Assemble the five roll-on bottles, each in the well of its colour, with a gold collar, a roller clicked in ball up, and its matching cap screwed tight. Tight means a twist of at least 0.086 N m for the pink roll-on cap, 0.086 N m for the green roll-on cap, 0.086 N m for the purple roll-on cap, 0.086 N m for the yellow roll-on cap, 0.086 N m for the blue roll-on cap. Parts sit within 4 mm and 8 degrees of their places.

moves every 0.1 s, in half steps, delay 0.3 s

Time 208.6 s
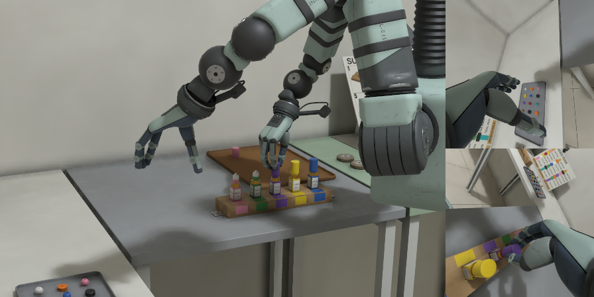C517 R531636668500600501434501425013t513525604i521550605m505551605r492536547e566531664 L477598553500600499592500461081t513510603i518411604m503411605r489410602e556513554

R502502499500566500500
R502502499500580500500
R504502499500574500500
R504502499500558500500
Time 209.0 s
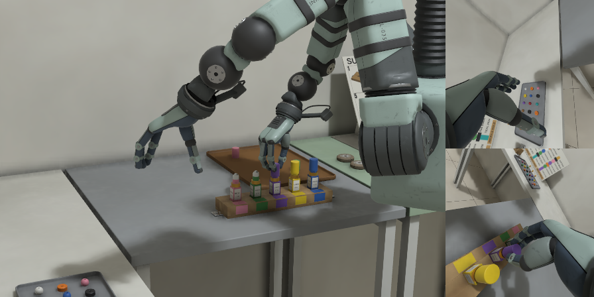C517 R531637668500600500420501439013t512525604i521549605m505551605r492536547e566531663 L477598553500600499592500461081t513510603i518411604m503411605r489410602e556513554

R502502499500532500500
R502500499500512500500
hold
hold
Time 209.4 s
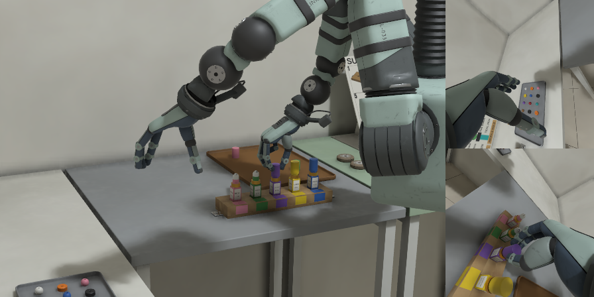C517 R531637668501600500402501482013t512525604i521549605m505551605r492536547e567527657 L477598553500600499592500461081t513510603i518411604m503411605r489410602e556513554

R504502499500502500500t502512496i498495498m500493497
R502502499500504500500t501504499i499498499m500498499
Rt500499500i500501500m500501500
hold
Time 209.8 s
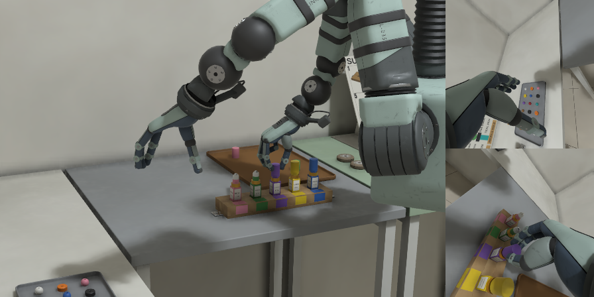C517 R531637668501600500401501484013t512525604i521549605m505551605r492536547e567526655 L477598553500600499592500461081t513510603i518411604m503411605r489410602e556513554

Rm500501500
R504498499t500499500i500501500m500501500
R504486499t500497500i500503500m500503500
R503474501t500494500i500508500m500507500r500499502
R505470509t501496500r500499504
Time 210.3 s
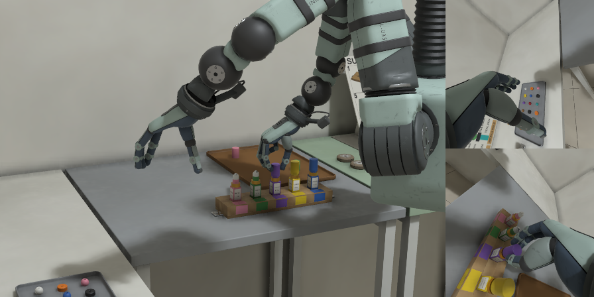C517 R531637668501600500401501486017t512523604i520551605m505553605r492536547e567526655 L477598553500600499592500461081t513510603i518411604m503411605r489410602e556513554

R508472525t501498500r500499505
R516478554t501501500r500499505
R526488582500498500500t500499500i499503500m501502500r500499504
R530496602t500499500r500499504
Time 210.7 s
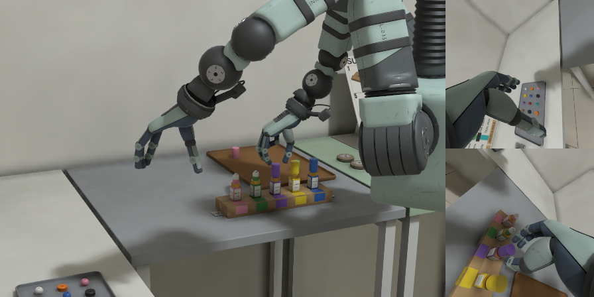C517 R531632669501600500401501486028t512518604i520558605m505559605r492535549e570524653 L477598553500600499592500461081t513510603i518411604m503411605r489410602e556513554

R532502607500498500500t500499500
R535506609500498500500
R535510609500498500500
R532514607500498500500
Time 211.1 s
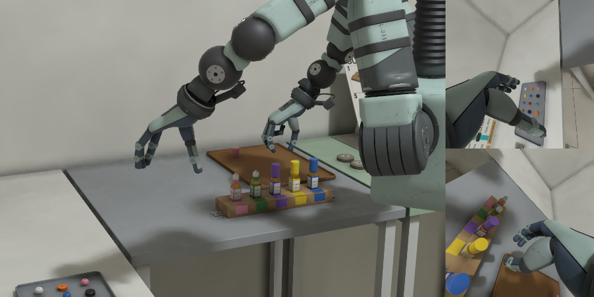C517 R536630687501600500401500485031t512518604i520561605m505561605r492534555e576524663 L477598553500600499592500461081t513510603i518411604m503411605r489410602e556513554

R532520605502498499500
R531528604502498499500
R531534597500498500500
R525540580500498500500
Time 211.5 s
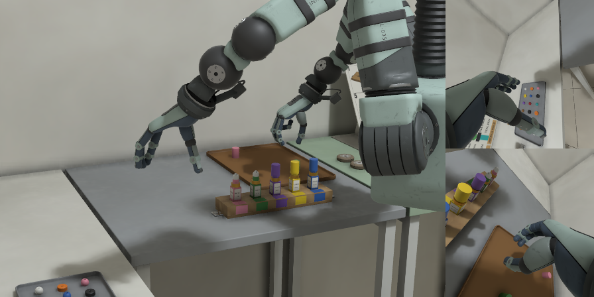C517 R543633710501600499401501483031t512518604i520561605m506561605r492534556e583531679 L477598553500600499592500461081t513510603i518411604m503411605r489410602e556513554

R517542557
R510536530
R504522511503500501500
R503510501
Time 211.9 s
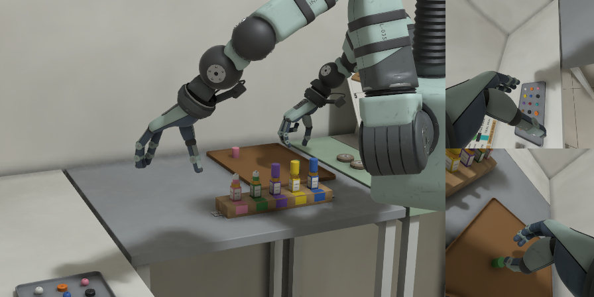C517 R549641729501600499402501482031t512518604i520561605m506561605r492534556e588543693 L477598554500600499592500461081t513510603i518411604m503411605r489410602e556513554

R501502497
hold
hold
hold
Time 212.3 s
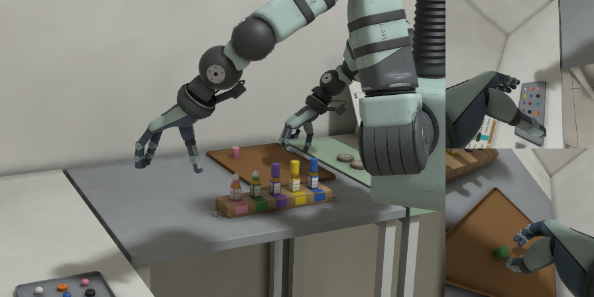C517 R550646732501600500402501481031t512518604i520561605m506561605r492534556e590549697 L477598553500600499592500461081t513510603i518411604m503411605r489410602e555513554

hold
R499496496
hold
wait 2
R501508496500498500500
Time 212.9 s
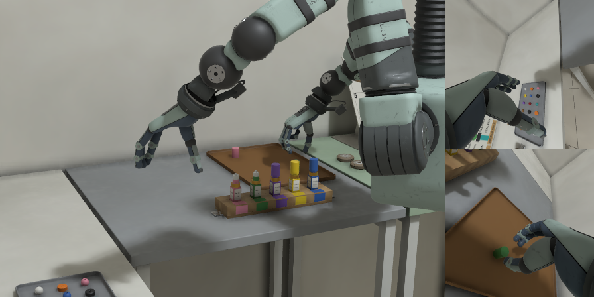C517 R550646732501600500402501482031t512518604i520561605m506561605r492534556e589549697 L477598553500600499592500461081t513510603i518411604m503411605r489410602e556513554

R501520496
R501532497500498500500
R501536497500498500500
R501528497
R501516497t500501500m500499500
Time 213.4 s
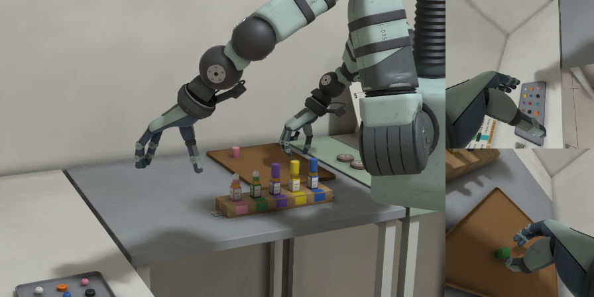C517 R550648732501600500402501481031t512518604i520561605m506561605r492534556e589551697 L477598553500600499592500461081t513510603i518411604m503411605r489410602e556513554

R501506497500502500500t500505500i500497500m500495500
R501500497500504500500
Rm500495500
Rt500504500i500497500m500495500
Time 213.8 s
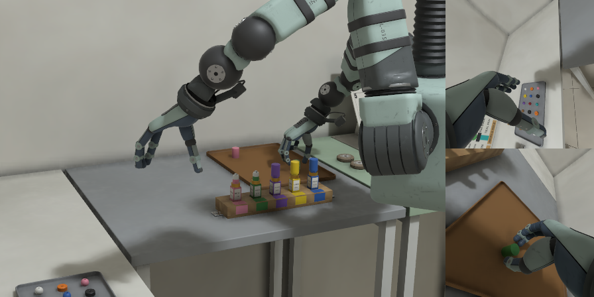C517 R550654732501600500402501480031t512518604i520561605m506561605r492534556e588555699 L477598554500600499592500461081t513510603i518411604m503411605r489410602e556513554

Rm500495500
Rt500503500i500497500m500495500
R501496497t500499500i500497500m499500500
R501492497i500497501
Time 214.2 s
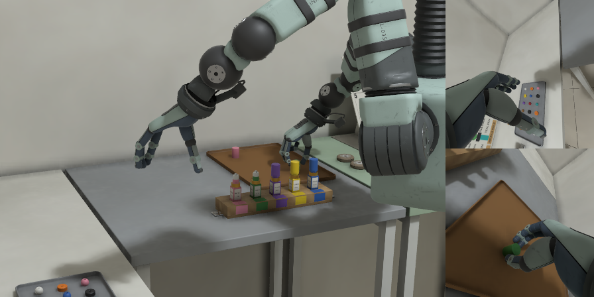C517 R550654732501600500402501482022t513523604i520558605m506555605r492534556e588556699 L477598553500600499592500461081t513510603i518411604m503411605r489410602e556513554

R501486496i500497501m500501500
R501480496i500496500
R501472497i500494500
R501466497i500494500
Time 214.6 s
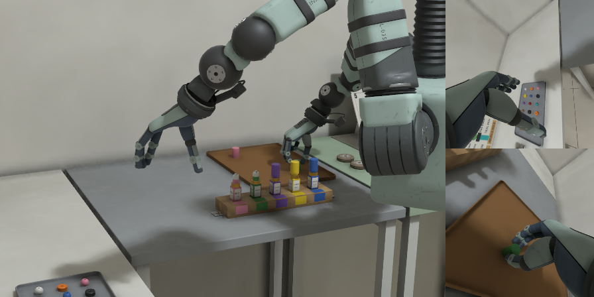C517 R550654732501600500402501482019t513523604i520555605m505554605r492534556e588555699 L477598553500600499592500461081t513510603i518411604m503411605r489410602e556513554

R501470497t500504499i500499499m500498499
R501480497t501509498i500498498m500496498r500500498
R501490497t501510498
Ri499496499m500496499r500500497
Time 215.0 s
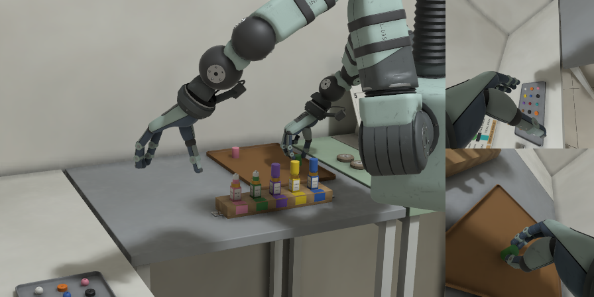C517 R550649732501600500402501481018t512522604i520551606m506554606r492534556e589551698 L477598553500600499592500461081t513510603i518411604m503411605r489410602e556513554

Rt501509498i499495499
Rt501510497i499493498m499495498r500500498
R501494497t501511497r500500498
R501482496m499494498r500500498
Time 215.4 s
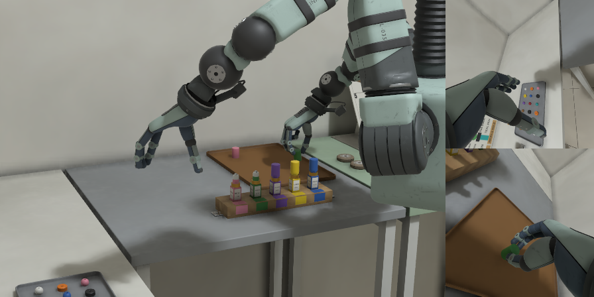C517 R550646732501600500402501481015t513524604i520552605m506553605r492534554e589550697 L477598553500600499592500461081t513510603i518411604m503411605r489410602e556513554

R495468487r500500498
R485454463
R475444439500498500500i498494498r500500498
R468444418
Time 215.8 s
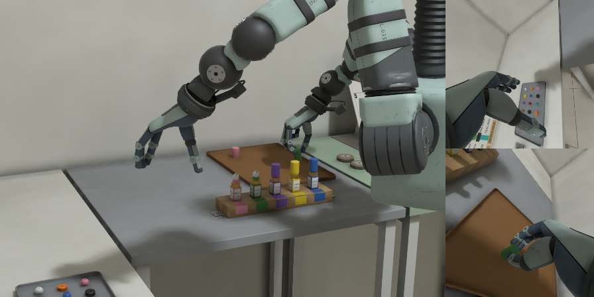C517 R550645732501600500402501481014t512525604i521551605m505552605r492534551e589549696 L477598553500600499592500461081t513510603i518411604m503411605r489410602e556513554

R461454405500498500500t502513497i498493498r500501498
R459464398500498500500t502515496i499492498m500494498
R457470398500496500500t502516495i499491497m500493497
R457476398r500501499
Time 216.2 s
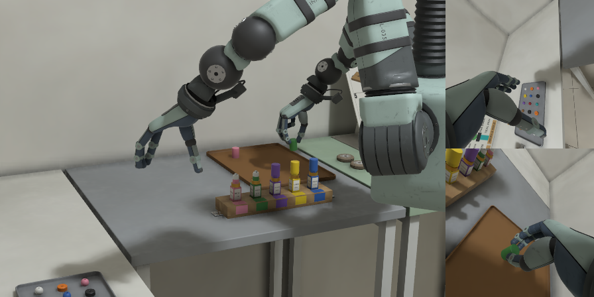C517 R545635721501600500402501481014t512524604i520551605m505551605r492534549e586538687 L477598553500600499592500461081t513510603i518411604m503411605r489410602e555513554

R456480397
R458484394500498500500
R458488394500496500500
R456492397t501510497i498494498m500495498r499501500
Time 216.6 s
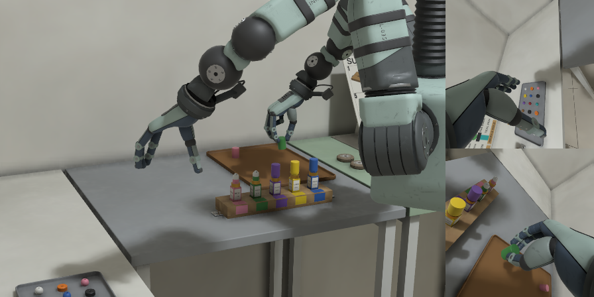C517 R535629700501600500402501479014t513525604i520551605m505552605r492535548e579528673 L477598553500600499592500461081t513510603i518411604m503411605r489410602e556513554

R458498400499498503500t501511497i498493498
R463504411499498503500t501511497i498494498e469500434
R471508427
R482510453500498500500
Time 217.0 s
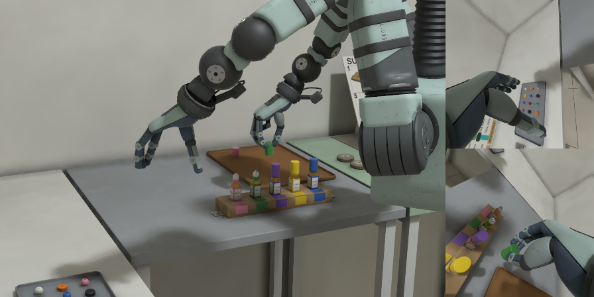C517 R526626678501600500403501477014t513525604i520551605m505552605r492536547e573523657 L477598553500600499592500461081t513510603i518411604m503411605r489410602e556513554

R492510475
R499508490
hold
hold
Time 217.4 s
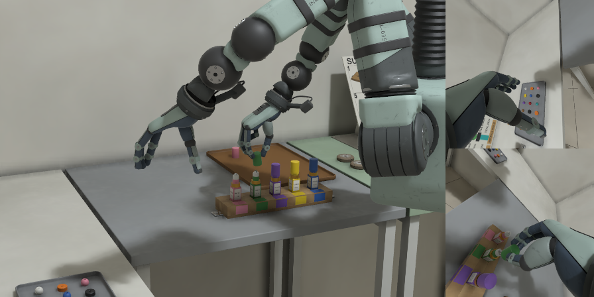C517 R519628663501600500403501476014t513525604i519551605m505552605r491536547e568523646 L477599553500600499592500461081t513510603i518411604m503411605r489410602e556513554

hold
hold
hold
R503500503
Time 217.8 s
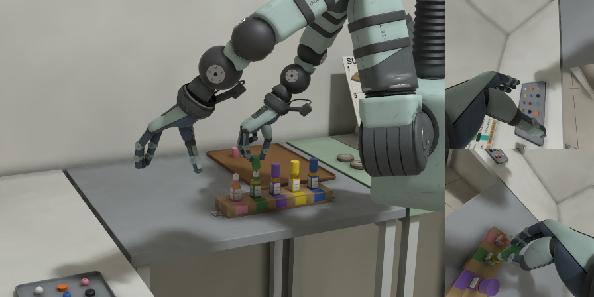C517 R518629662501600500403501476014t513524604i519551605m505552605r491536547e567524645 L477598553500600499592500461081t513510603i518411604m503411605r489410602e556513554

hold
hold
hold
R499502498
R499506498
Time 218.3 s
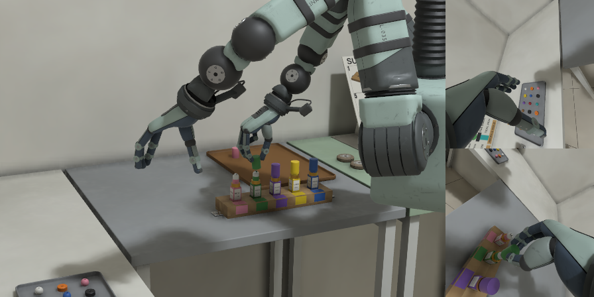C517 R519629662501600500403501476014t513524604i519551605m505552605r491536547e567524646 L477598553500600499592500461081t513510603i518411604m503411605r489410602e556513554

R500512500
R502514499
R503516501t500511497
R504516501
R503516503
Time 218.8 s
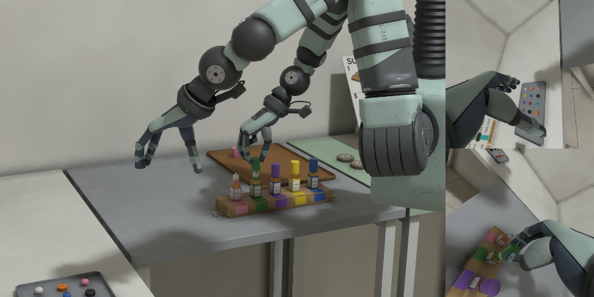C517 R518631662501600500403501476014t513524604i519551605m505552605r491536547e566525646 L477598553500600499592500461081t513510603i518411604m503411605r489410602e556513554

R505514502
R503510501
R502508499500504500500
R502504499500520500500
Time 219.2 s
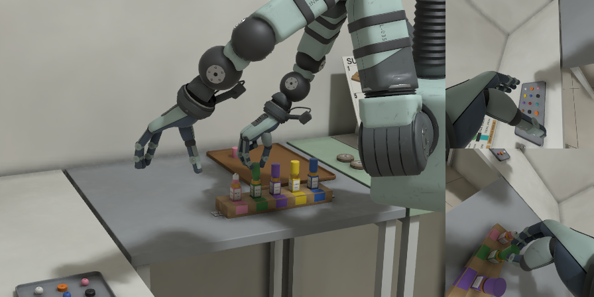C517 R519634662501600500403501476014t512524604i519551605m505552605r491536547e564527649 L477598553500600499592500461081t513510603i518411604m503411605r489410602e556513554

R504502499500542500500t501512497
R504502499500566500500t501514496i499493498m500494498e498490439
R502502499500580500500t502516495m500493497e507486434
R502500499500574500500t502517494i499492497e509490446
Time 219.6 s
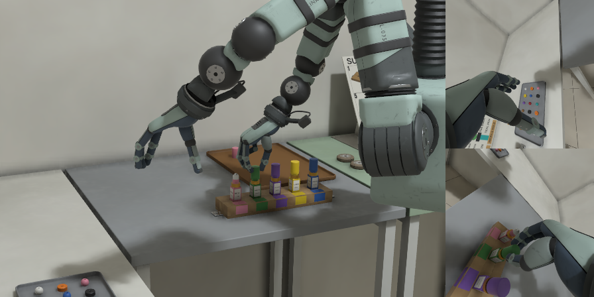C517 R518636663501600500402501481014t512524604i519550605m505551605r491536547e563528648 L477598553500600499592500461081t513510603i518411604m503411605r489410602e556513554

R502500499500558500500e505494460
R502500499500532500500
hold
Rt503514496i499494498m500494498
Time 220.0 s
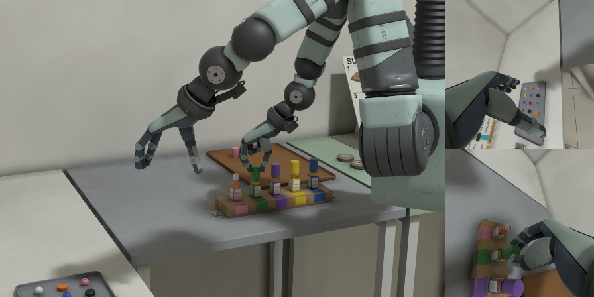C517 R519636663501600499405501531014t511524604i519550605m505551605r491536547e564525636 L477599553500600499592500461081t513510603i518411604m503411605r489410602e556513554

Rt502511497i499495498m500495498
Rt502509498i499496499m500496499
R502500499500502500500t500503500i500499500m500499500e500500506
R502500499500504500500t499500500i499500500m500501500e501498510
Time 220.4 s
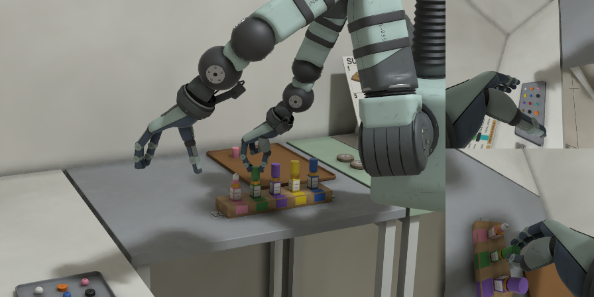C517 R519636663501600499410501544013t511525604i520550605m505551605r491536547e564525633 L477598553500600499592500461081t513510603i518411604m503411605r489410602e556513554

Ri500501500e501500508
R503500501500502500500t500500499m500501500
Rt501500500i500501500m500501500
R502498499t501497500i500503500m500503500
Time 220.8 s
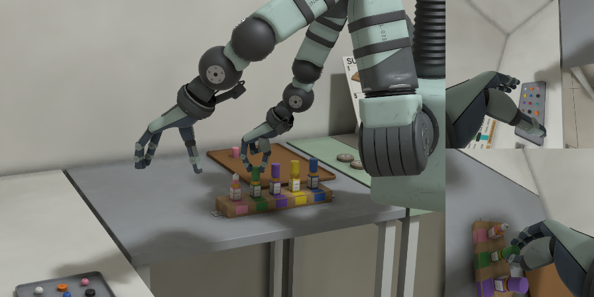C517 R519636663501600500411501545016t511523605i520550605m505552605r491536547e564525634 L477598553500600499592500461081t513510603i518411604m503411605r489410602e556513554

R502486499t501495500i500508500m500507500r500499502e513490514
R503474501t501495500m500506500r501498505e528480526
R501468510t501498500r501498505e530480526
R500470523t501500500r501498505
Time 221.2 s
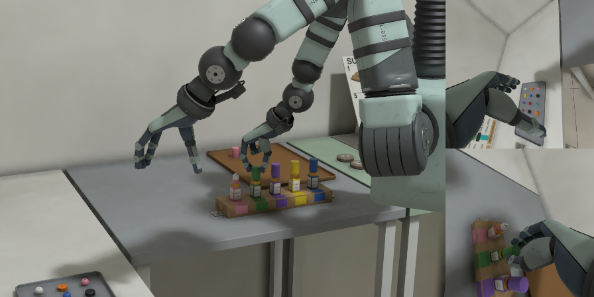C517 R519636663501600499411501546019t511522604i520552605m505554605r491536547e565525634 L477598553500600499592500461081t513510603i518411604m503411605r489410602e556513554

R495474554500504500500t501501500r500499504
R494482580500506500500t501499500i500502500m500501500
R491490598500506500500
R491494609500506500500t500499500i500501500
